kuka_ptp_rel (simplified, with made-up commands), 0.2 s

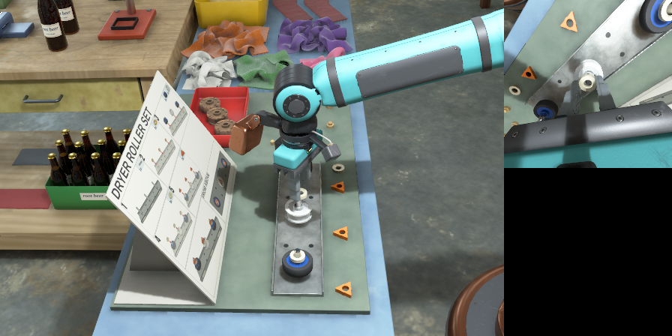R joints -10 0 105 0 74 30, 643 100 104, 0 0 -100, 34 94 0, 26. Camera 453 1031 882, 23 -76 -60, -97 -24 -7

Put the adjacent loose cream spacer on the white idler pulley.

PTP_REL {A1 0.13, A2 0.35, A3 -0.36, A4 0.00, A5 0.01, A6 -0.13}
GRIP(0.0)
